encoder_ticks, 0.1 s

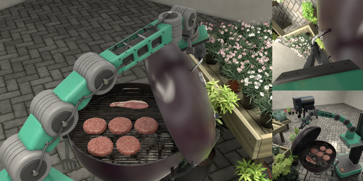R joints 16 44 5 37 -17 56 -41, 817 -153 1149, 62 -1 -78, -52 74 -43, 23. Torso joints 511. Camera -316 -666 1813, 66 49 -57, 59 -81 -1
2231,2544,2108,2463,1860,2686,1580,23,511

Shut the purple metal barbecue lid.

2231,2546,2108,2462,1858,2687,1580,1,511
